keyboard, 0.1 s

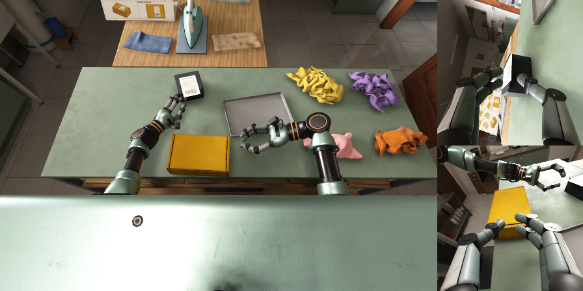R 97 620 294, -91 41 -2, 4 14 99, 16, tips 0 -17 146, 12 16 146, -12 16 147. L -152 692 511, 54 14 83, 6 98 -20, 24, tips 0 21 145, 12 -20 147, -12 -20 147. Base. Head 0 66. Camera 1627, 1 91 41, 100 -1 0

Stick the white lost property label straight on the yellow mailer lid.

R> d2 L> d2
